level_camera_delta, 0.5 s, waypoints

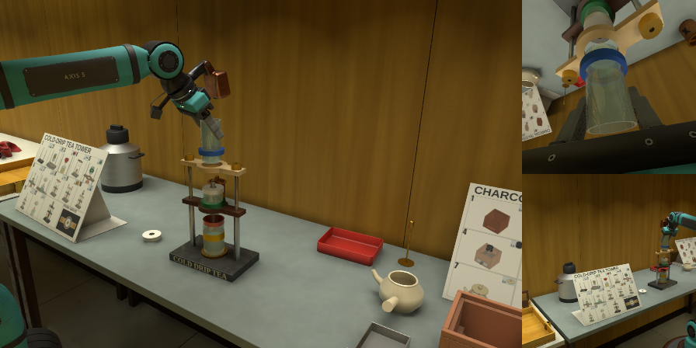R -123 231 1032, 47 82 34, -59 0 81, 53. Base. Camera 610, 0 32 95, 100 -1 0

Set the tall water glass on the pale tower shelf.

R501507501500500500490 B500500500
